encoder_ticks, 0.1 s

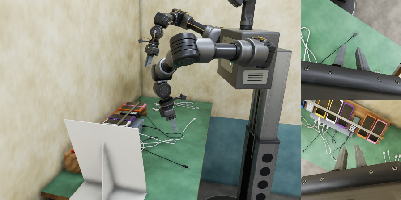R joints 118 37 -106 110 -72 7 141, 560 -232 424, 29 11 -95, 38 -93 0, 20. L joints 100 27 -126 107 -61 18 -13, 423 228 207, -32 0 -95, -1 100 0, 26. Torso joints 921. Base. Camera 543 1330 732, 0 -94 -33, -100 0 0
3385,2475,839,3299,1232,2124,3655,20,3182,2351,614,3263,1351,2248,1904,26,921,0,0,2048

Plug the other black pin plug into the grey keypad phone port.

3384,2475,839,3300,1232,2123,3655,20,3099,2329,595,3271,1341,2139,1742,26,922,0,0,2048
